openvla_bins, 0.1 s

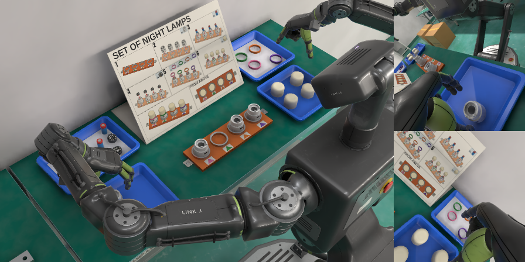R 308 -264 1491, 0 67 74, -78 -46 42, 72, tips 15 -12 123, 15 106 124, 6 43 74, -10 40 66, -21 39 60. L -225 145 1234, 0 67 74, -97 17 -15, 67, tips 15 -6 125, 24 -88 126, 7 -88 125, -10 -41 66, -21 -39 60. Base. Camera 1106, 0 -67 -75

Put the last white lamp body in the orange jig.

128 128 128 128 128 128 190 128 128 128 128 128 128 128 128 128 128 128 128 128 128 128 128 130 131 128 128 128 164 128 125 128 128 131 128 128 132 128 128 128 128 128 128 128 128 128 128
